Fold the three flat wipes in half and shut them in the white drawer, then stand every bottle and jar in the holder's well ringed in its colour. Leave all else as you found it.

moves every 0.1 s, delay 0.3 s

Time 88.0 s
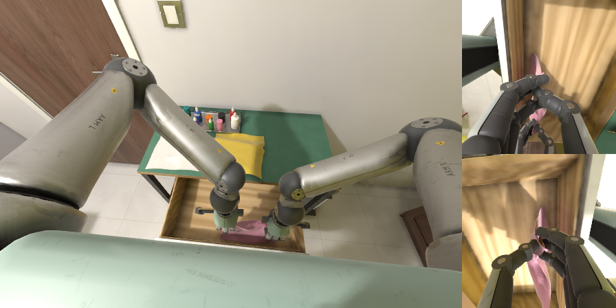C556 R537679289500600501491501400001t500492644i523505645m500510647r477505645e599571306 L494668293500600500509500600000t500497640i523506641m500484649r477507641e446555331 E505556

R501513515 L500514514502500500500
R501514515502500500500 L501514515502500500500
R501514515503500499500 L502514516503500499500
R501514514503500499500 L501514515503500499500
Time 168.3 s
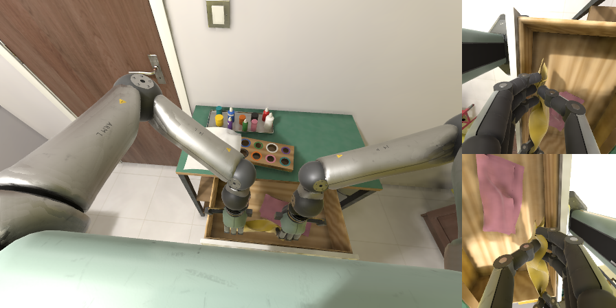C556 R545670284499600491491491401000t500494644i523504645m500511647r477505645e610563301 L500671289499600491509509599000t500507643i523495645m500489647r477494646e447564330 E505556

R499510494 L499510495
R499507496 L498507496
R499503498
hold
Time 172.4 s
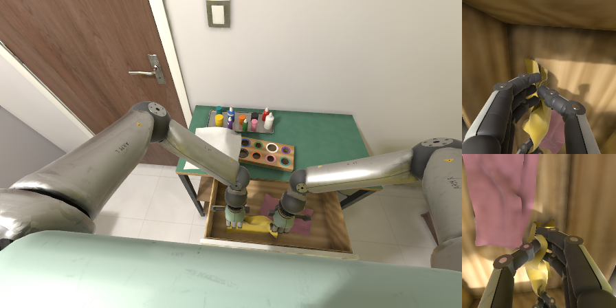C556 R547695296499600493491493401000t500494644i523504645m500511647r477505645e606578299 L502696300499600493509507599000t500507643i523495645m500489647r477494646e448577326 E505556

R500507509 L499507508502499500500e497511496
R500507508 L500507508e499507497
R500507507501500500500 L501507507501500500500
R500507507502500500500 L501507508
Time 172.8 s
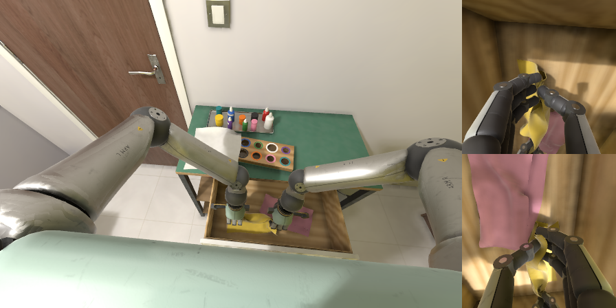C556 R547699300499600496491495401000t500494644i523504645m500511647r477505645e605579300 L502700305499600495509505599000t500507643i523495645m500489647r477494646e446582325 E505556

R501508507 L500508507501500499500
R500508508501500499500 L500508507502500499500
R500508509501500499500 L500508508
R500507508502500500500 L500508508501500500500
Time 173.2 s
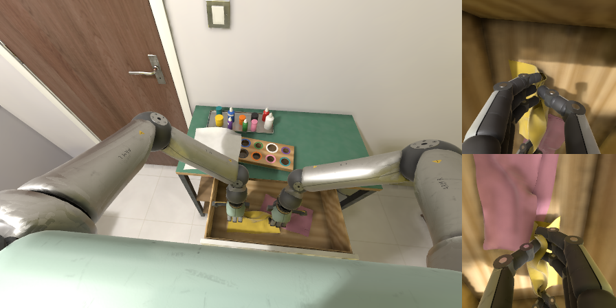C556 R547703304499600497491497400000t500494644i523504645m500511647r477505645e603581300 L502704308499600496509504600000t500507643i523495645m500489647r477494646e447584324 E505556

R501508507 L500508509501500500500e499508497
R501508507 L501507508e497511496
R499507507501500500500 L500507507501500500500e497510496
R499505506 L499506506502500500500
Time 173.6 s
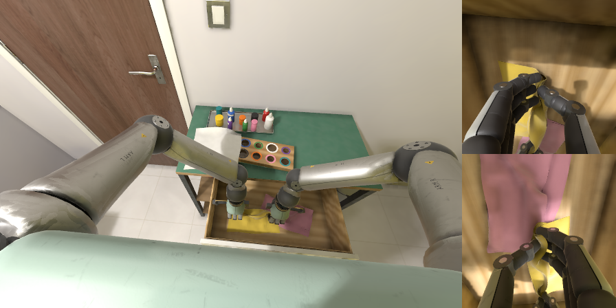C556 R548706308499600499491499400000t500494644i523504645m500511647r477505645e601583300 L503708312499600498509502600000t500507643i523495645m500489647r477494646e447586323 E505556

R500505505 L500505505
R500504504 L500504504
R500503503501500500500e499505498 L500504503
Re500505497
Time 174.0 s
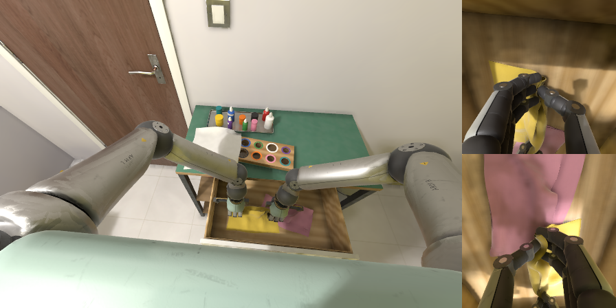C556 R548709310499600499491499400000t500494644i523504645m500511647r477505645e600584300 L503710315499600500509501600000t500507643i523495645m500489647r477494646e447588322 E505556

R500500500
hold
hold
R500500500t500504498 L500499501t500497499m500505498
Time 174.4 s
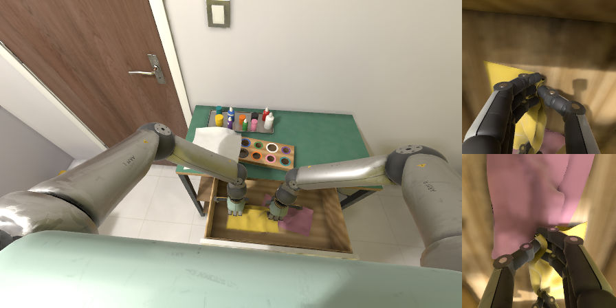C556 R548711312499600500491500400000t500494644i523504645m500511647r477505646e600585300 L503712316499600500509500600000t500507643i523495645m500489647r477494646e447589321 E505556

R500500502t500501500i500502501m500496499r500502501 L500499502t500500499i500498500m500504499r500499500
R499499502t500494501i500507501m500500499r500507501 L500499502t500506501i500494501m500500499r500494501
R499499502t500495501i500505501m500498500r500504501 L499499502t500505501i500495501m500501499r500495501
R500499502t500491501i500507501m500502500r500506501 L499499503t500508502i500493501m500497500r500493501
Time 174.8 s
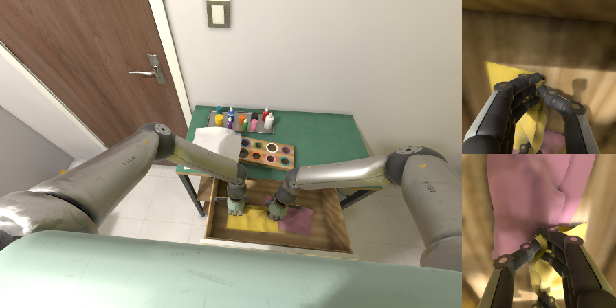C556 R548711312499600500491500400000t500494644i523504645m500511647r477505646e600586300 L503712317499600500509500600001t500507643i523495645m500489647r477494646e448589321 E505556

R500499502t500496500i500502500m500500501r500502500 L500499503t500504501i500497500m500498500r500497500
R500499503t500495500i500504500m500504500r500505500 L500500502t500506501i500495500m500495500r500495500
Rt500499500i500501500m500501500r500501500 L500500502t500502500i500499500m500499500r500498500
R500499502t500496500i500505500m500504499r500504500 L499499502t500504500i500496500m500496500r500496500
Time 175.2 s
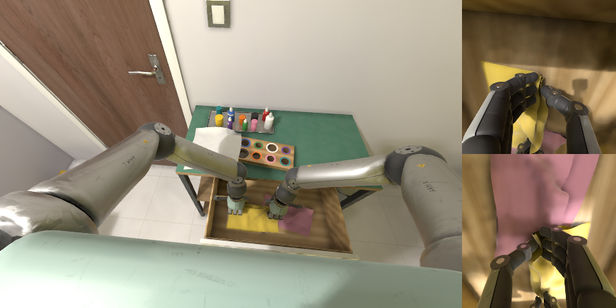C556 R548711314499600500491500400007t500487645i523511647m500512647r477511647e600585300 L503712318499600500509500600008t500514645i523488646m500488646r477488647e448589321 E505556

R499499502t500499500i500502500m500502500r500502500 L499499502t500501500i500498500m500499500r500499500
R499499502t500495500i500505500m500505500r500505500 L500499502t500505500i500495500m500495500r500496500
R500499502t500493500i500507500m500507500r500507500 L500499501t500507500i500493500m500493500r500493500
Rt500492500i500507500m500507500r500507500
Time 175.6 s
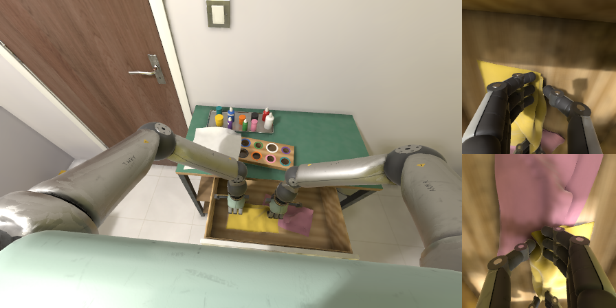C556 R548711315499600500491500400013t500484645i523514647m500514647r477514647e599585300 L503712319499600500509500600014t500517645i523485646m500485646r477485647e448589321 E505556

hold
Rt500497500i500503500r500503500
L499500500
hold
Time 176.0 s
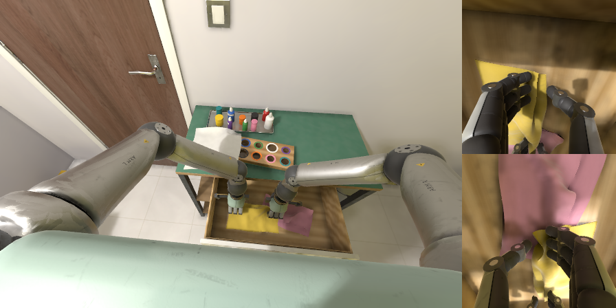C556 R548711316499600500491500400026t500477645i523521647m500521647r477521647e599585300 L503712320499600500509500600027t500523645i523478646m500478646r477478647e448589321 E505556

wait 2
R499500501 L500498499
R500500504
R500499506501500499500 L499497500
R500499507 L499497500
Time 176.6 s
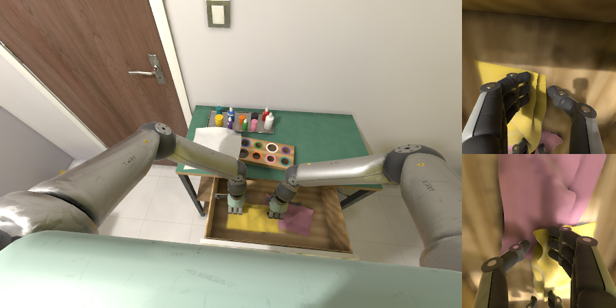C556 R548711316499600500491500400028t500476645i523522647m500522647r477523647e599585300 L503712320499600500509500600028t500524645i523478646m500478646r477478647e448589321 E505556

R500499505501500500500 L500497500
R500499503t500499500i500501500m500501500r500501500 L500496499t500501500i500499500m500499500r500499500
R499497501 L500494498
R499493500i500501500m500501500r500501500 L499492498t500502500m500498500
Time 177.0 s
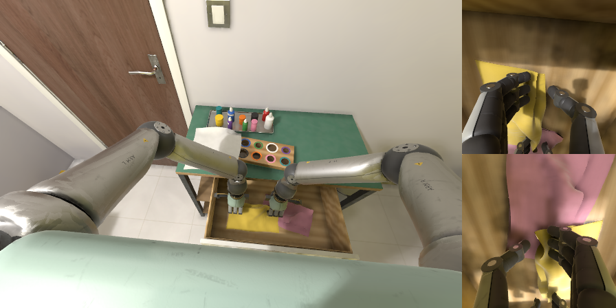C556 R549711319500600501491501400028t500476645i523523647m500522647r477523647e598585301 L504711320499600500509500600028t500524645i523478646m500478646r477478647e448588322 E505556

R499489499t500499500m500501500 L498489498i500499500m500499500r500499500
R500486498t500498500i500501500m500502500r500501500 L499487498i500499500m500499500r500499500
R500483498m500501500 L500485498i500499500m500499500r500499500
R500481498i500501500m500501500r500501500 L500483497t500501500i500498500r500498500
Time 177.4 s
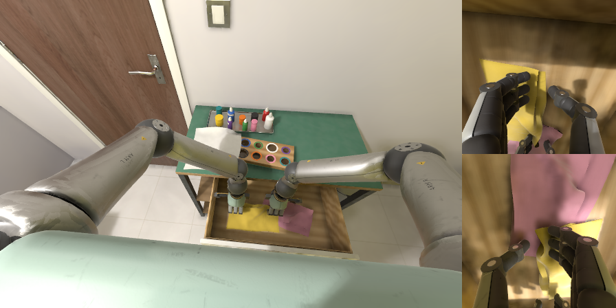C556 R549709319500600501491501400030t500475645i523523647m500523647r477523647e599584301 L504708320499600500509500600031t500525645i523477646m500477646r477477647e447587322 E505556

R499476496t500497500i500503500m500503500r500503500 L499477496t500503500i500497500m500497500r500497500
R499472493t500499500i500502500m500501500r500502500 L499473495t500501500i500499500m500499500r500499500
R498466490t500496500i500504500m500504500r500504500 L498468493t500504500i500496500m500496500r500496500
R498461489499500500500t500499500i500501500m500501500r500501500e510477501 L499462491t500501500i500499500m500499500r500499500
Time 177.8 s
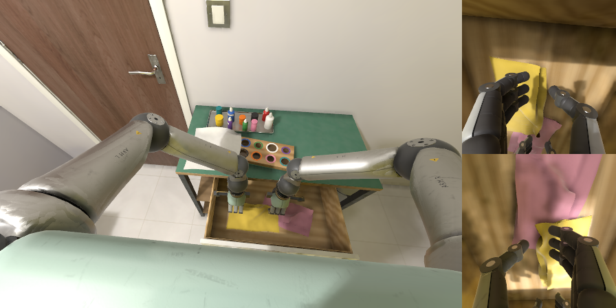C556 R549701318499600502491502400033t500474645i523524647m500524647r477524647e602580301 L504701319499600500509500600033t500526645i523475646m500476647r477475647e445584324 E505556

R498460488t500496500i500504500m500504500r500504500e509476501 L499461491t500505500i500496500m500496500r500496500
R499461488t500499500i500501500m500501500r500501500e508478500 L499463491t500501500i500499500m500499500r500499500
R499468490499500500500t500496500i500504500m500504500r500504500 L499470493t500504500i500496500m500496500r500496500
R499476493t500494500i500506500m500506500r500506500 L499477495t500506500i500494500m500494500r500494500
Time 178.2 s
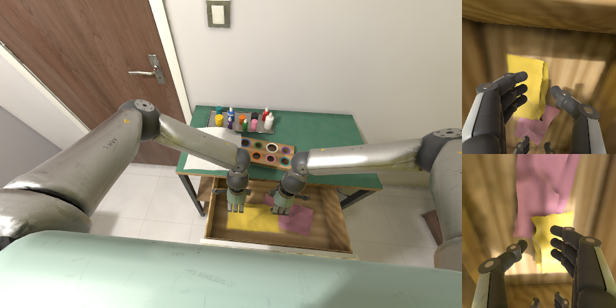C556 R548686314499600501491501400038t500471645i523527647m500527647r477527647e607572301 L503687316500600500509500600038t500529645i523473646m500473647r477473647e442576327 E505556

R498486496 L499486497
hold
hold
L500500499
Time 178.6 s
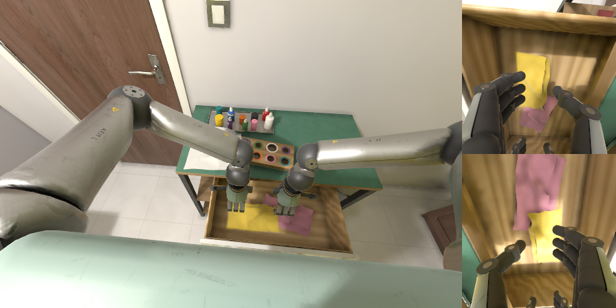C556 R548674311499600501491501400047t500467645i523532647m500532647r477532647e610564300 L503675314500600500509500600047t500533645i523468647m500468647r477468647e440568329 E505556

hold
hold
R497488502t500498500i500502500m500502500r500502500 L496489502t500502500i500498500m500498500r500498500
R494476505i500501500m500501500r500501500 L493477505i500499500r500499500e492482503
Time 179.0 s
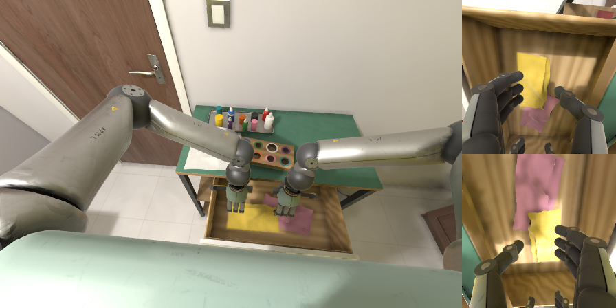C556 R548673311499600500491500400052t500465645i523534647m500534647r477534647e610564300 L503675314499600500509500600052t500536645i523466646m500466647r477466647e440568329 E505556

R492467508t500496500i500503500m500503500r500503500 L491469509t500504500i500497500m500497500r500497500e487475504
R491465510t500498500i500501500m500501500r500501500 L489467509t500502500i500499500m500499500r500499500
R489467511t500496500i500504500m500504500r500504500 L487469511t500504500i500496500m500496500r500496500
R488471513 L486473513
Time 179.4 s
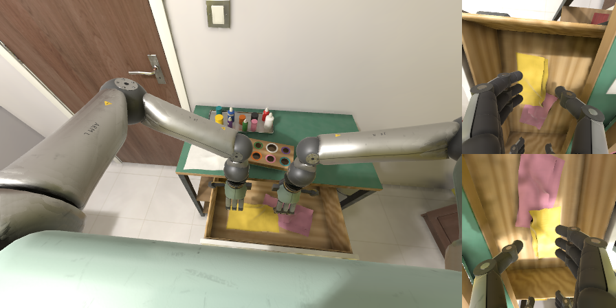C556 R547667312499600500491500400054t500463645i523535647m500535647r477535647e610561301 L501668315499600500509500600054t500537645i523465646m500465647r477465647e438564330 E505556

R485477516t500497500 L483479516
R482482520t500499500i500501500r500501500 L481484520500501500500m500499500
R477484525500501500500t500498500i500501500m500502500r500501500 L476486526t500502500i500498500m500499500r500499500
R474485529i500501500r500501500 L472487530r500499500
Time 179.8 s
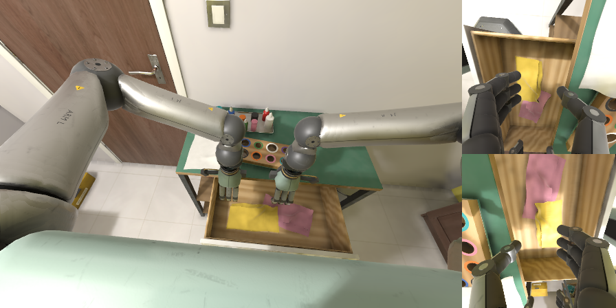C556 R542653318499600501491500400060t500460645i523539647m500538647r477539647e608553303 L496656321499600500509500600061t500540645i523462646m500461647r477462647e431555331 E505556

R471487532500501499500e468491518 L470488534t500501500i500499500
R469488534i500501500r500501500e461485518 L469490535t500501500i500499500m500499500r500499500e474488494
R470490535500501500500i500501500r500501500e462486516 L469491536r500499500e479490493
R471491535501502500500e462483513 L471492536m500499500e482492494
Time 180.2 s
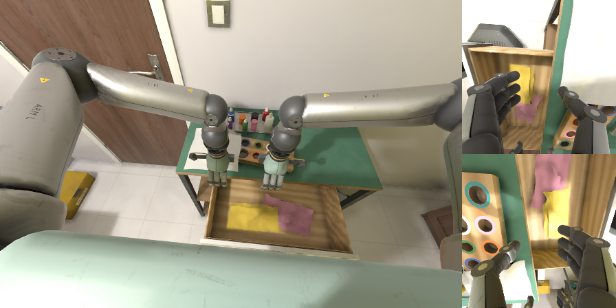C556 R532647329499600500490500400064t500459645i523539647m500540647r477539647e599549309 L485650333499600500509500600063t500542645i523460646m500460647r477461647e419549329 E505556

R474494533501502500500e462489511 L473494535e488495495
R476495532e465496509 L476496533e493496497
R480499529500501500500e469502507 L480499530
R482501529 L482501530
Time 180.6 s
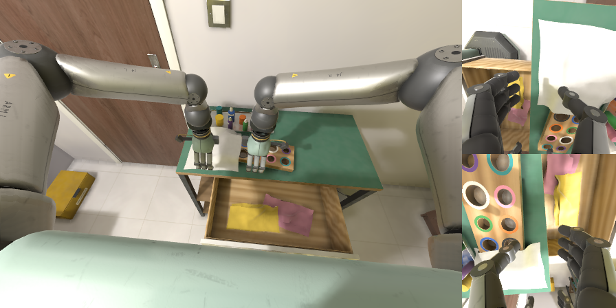C556 R518642347500600500487500401064t500458645i523540647m500540647r477540647e578541317 L471646351499600499509501600064t500542645i523460646m500460647r477460647e409544325 E505556

R484504529501501500500 L483504529
R484504529501502500500 L483506529
R485505527 L485507527
R487504524 L487507524
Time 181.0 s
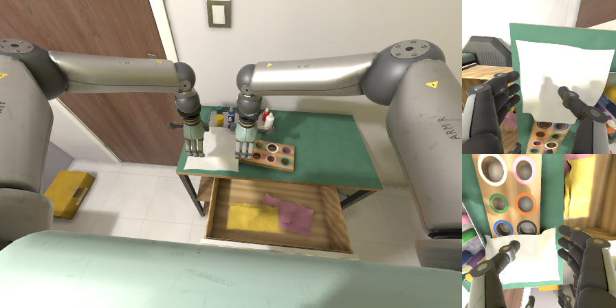C556 R510643360500600499486499401064t500458645i523540647m500540647r477540647e564543320 L462647365500600499509501600064t500542645i523460646m500460647r477460647e408544325 E505556

R490503520501501501500 L490506519
R492502515 L493503514
R496501507 L497501507
hold
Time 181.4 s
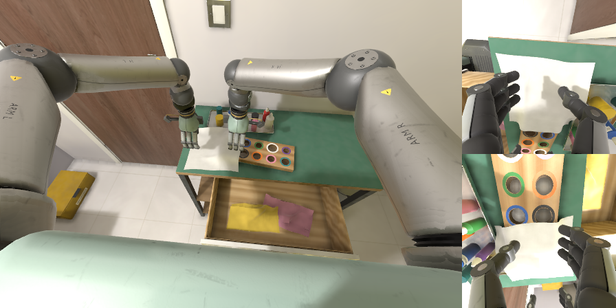C556 R504645371500600499484499401064t500458645i523540647m500540647r477540647e551547320 L456650376500600499509501600064t500542645i523460646m500460647r477460647e411546326 E505556

hold
L501498499500500500500
hold
hold
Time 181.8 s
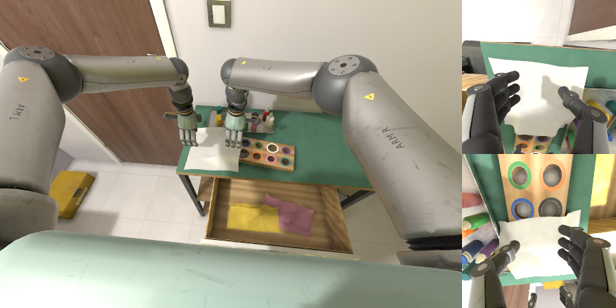C556 R502646373499600500484500401064t500458645i523540647m500540647r477540647e548548320 L455651378500600499509501600064t500542645i523460646m500460647r477460647e412547326 E505556

hold
hold
R502499498 L501499498
R504499497 L502498498
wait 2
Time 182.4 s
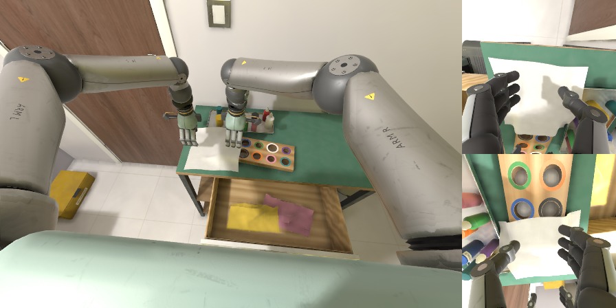C556 R502646373499600500484500401064t500458645i523540647m500540647r477540647e548548320 L455651378500600499509501600064t500542645i523460646m500460647r477460647e412547326 E505556

hold
R501504498 L501505498
R501509498499501499500 L501512498
R501513498 L501518498
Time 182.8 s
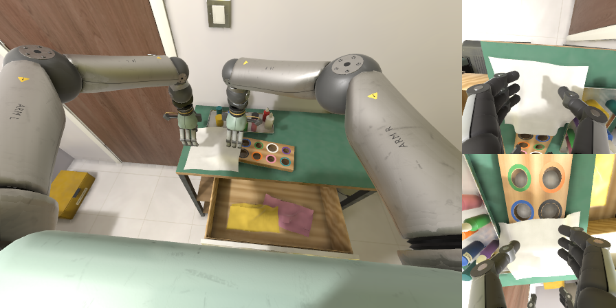C556 R503646373499600500484500401064t500458645i523540647m500540647r477540647e549547320 L455651378500600499509501600064t500542645i523460646m500460647r477460647e412547326 E505556

R501514498500501500500 L500519498
R501515498 L500520498
R502514498 L501519498
R501511498500501500500 L501515498
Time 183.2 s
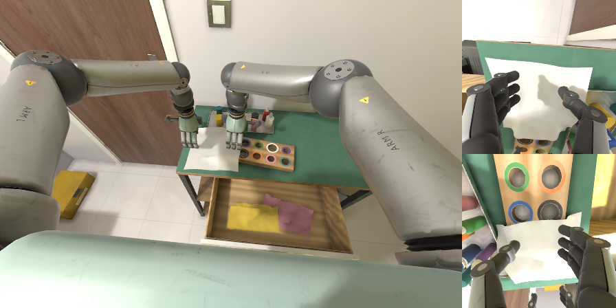C556 R503649373500600499483499402064t500458645i523540647m500540647r477540647e547550320 L456655378500600499509501600064t500542645i523460646m500460647r477460647e413550327 E505556

R501509497 L500512498
R501506498 L500507499
R502504498 L500504498
R501503498 L501503498
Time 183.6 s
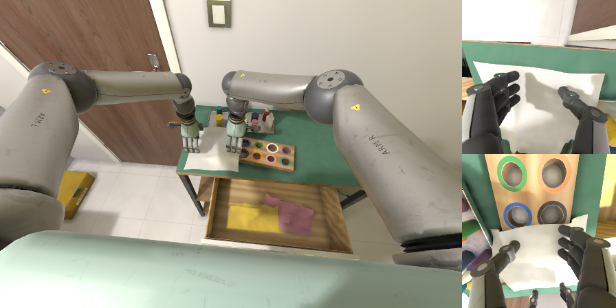C556 R503656373500600499481499402064t500458645i523540647m500540647r477540647e545555319 L455665377500600499509501600064t500542645i523460646m500460647r477460647e414556327 E505556

R501502498 L501502499
R501502498 L501501499
L501501499
R501501498
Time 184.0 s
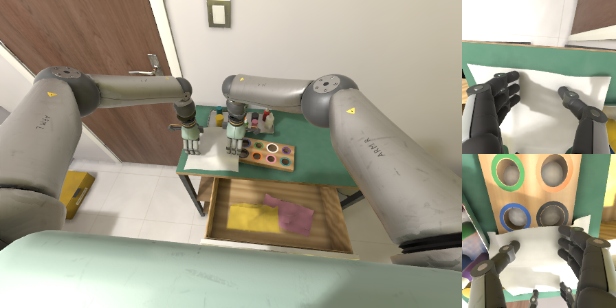C556 R503659373500600499481499402064t500458645i523540647m500540647r477540647e545556319 L455667377500600499509501600064t500542645i523460646m500460647r477460647e415557327 E505556

L501500499
hold
R501500499t500499500
hold
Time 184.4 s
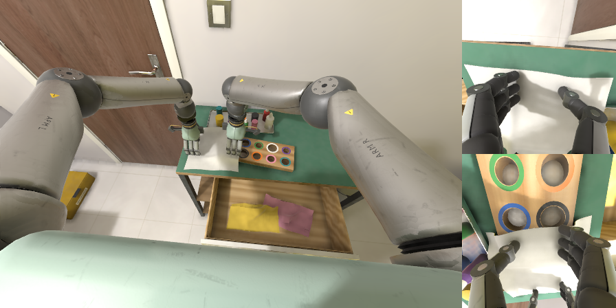C556 R503659373500600499481499402064t500458645i523540647m500540647r477540647e545557319 L455668377500600499509501600064t500542645i523460646m500460647r477460647e415557327 E505556

hold
R501501498 L501500498
hold
hold
Rt500499500
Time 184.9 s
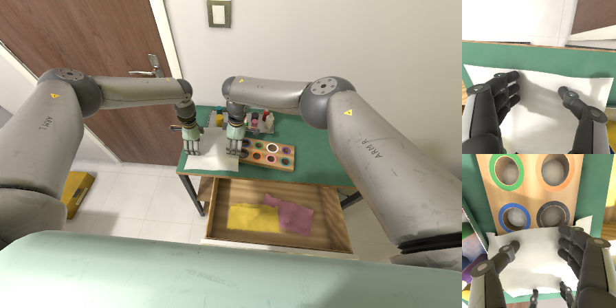C556 R503660373500600499481499402065t500458645i523540647m500541647r477540647e544557319 L455668377500600499509501600064t500542645i523460646m500460647r477460647e415557327 E505556

Rm500501499
Ri500501500
Rt500501500i500499500m500499500r500499500 Lt500499500i500501500m500501500r500501500
Rt500503500i500498500m500498500r500498500 L500500499t500496500i500502500m500502500r500502500
R501501498500500500500t500507500i500496500m500496501r500496500 Lt500493499i500504500m500504500r500504500
Rt500509499m500496500 Lt500491499m500504500
Ri500496500m500496500r500497500 Li500505500m500504500r500504500
Ri500496500m500496500r500497500 Li500505500m500504500r500504500
Rt500503500m500496500r500497500 Lt500503501i500502500m500501500r500500499
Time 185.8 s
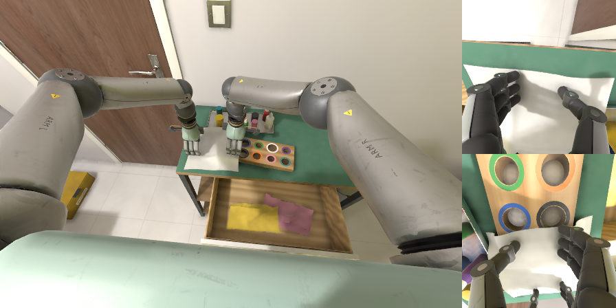C556 R503660373500600499481499402062t500459645i523539647m500539646r477539647e544557319 L455668377500600499509501600062t500540645i523460646m500461647r477461647e415558327 E505556

Rt500501501i500497500 Lr500499500
Rr500498500 Lm500499500
Lt500501500i500504500m500502500r500501500
Rt500498500m500499500r500500499 Li500505500
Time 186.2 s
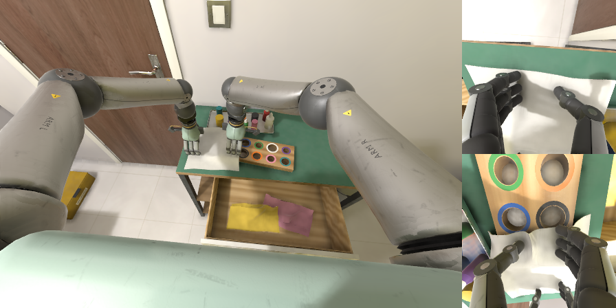C556 R503660373500600499481499402051t500466644i523535647m500535646r477534647e544557319 L455668377500600499509501600055t500536645i523462646m500463647r477464646e415558327 E505556

Rt500497500i500501500m500500501r500501500 Lt500497499i500502500
Rt500499500i500499500m500498500r500499500 Lt500493499i500503500m500503500r500503500
Rt500499501r500499500 L501500500t500491499i500504500m500504500r500504500
Rm500498500r500499500 Li500505500m500504500
Rt500499501 Lt500494499i500506499m500505499r500504499
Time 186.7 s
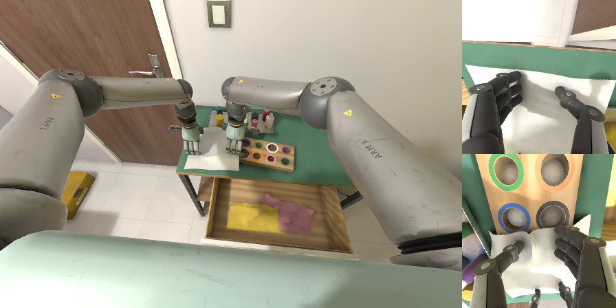C556 R503660373500600499481499402051t500466644i523534647m500535647r477534647e544557319 L455668377500600499509501600054t500536645i523463647m500464647r477464646e415558327 E505556

Lt500497500r500503500
Lt500499500i500505500m500504500
Rt500501500i500498500m500498500r500498500
Rt500502500i500499500m500499500r500499500 Lt500501500m500501500
